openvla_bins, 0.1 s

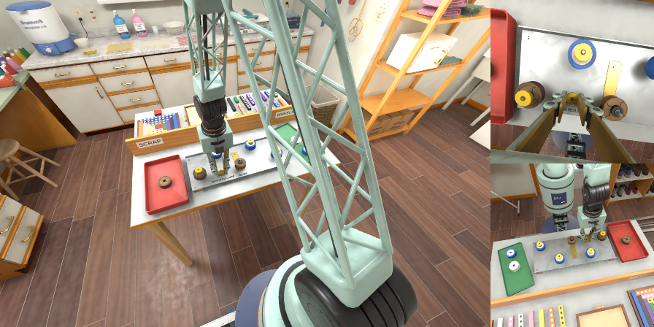R -113 30 870, 0 65 76, 94 -26 22, 30. Camera 707, 0 -65 -76

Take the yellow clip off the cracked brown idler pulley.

128 128 128 128 128 128 62
